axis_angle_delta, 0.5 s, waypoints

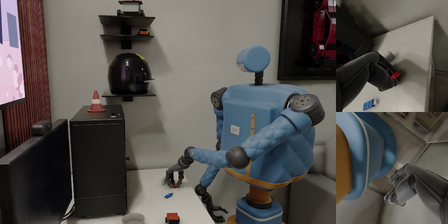R -12 -275 496, -84 41 -34, 31 -15 -94, 35, tips 17 21 124, 26 72 125, 6 72 124, -15 73 121. L 334 -276 777, -1 1 -100, -46 89 1, 13, tips 17 -32 123, 25 -63 125, 6 -62 125, -13 -56 121. Camera 1023 883 1386, -48 -86 -16, -87 48 0

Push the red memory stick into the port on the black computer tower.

right position: 0.0 0.0 0.0; rotation: 0.48 -0.88 0.01 0.6; thumb: 0.0 0.0 0.0; index: 0.0 0.0 0.1; middle: 0.0 0.0 0.1; ring: 0.0 0.0 0.0
left position: 0.0 0.0 2.3; rotation: 0.42 -0.02 -0.91 0.8; gripper: 0.0; thumb: 0.2 -2.0 -0.6; index: -0.1 1.2 -0.4; middle: 0.0 0.9 -0.4; ring: 0.0 0.0 0.0
